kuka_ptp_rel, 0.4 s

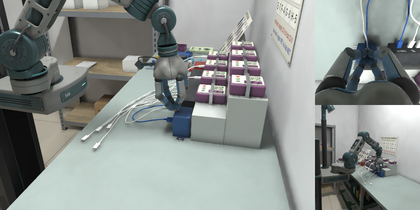R joints 60 -77 28 98 3 46 -32, 571 -22 899, 14 1 -99, 67 73 10, 5, tips 0 -14 158, 14 0 158, 0 10 157, -10 0 157. Torso joints 572. Base. Camera 743 -795 1276, -26 86 -44, 96 28 -1

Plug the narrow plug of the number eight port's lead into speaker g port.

PTP_REL {A1 -0.04, A2 0.05, A3 0.28, A4 0.07, A5 -0.03, A6 -0.33, A7 0.03}
GRIP(0.0)
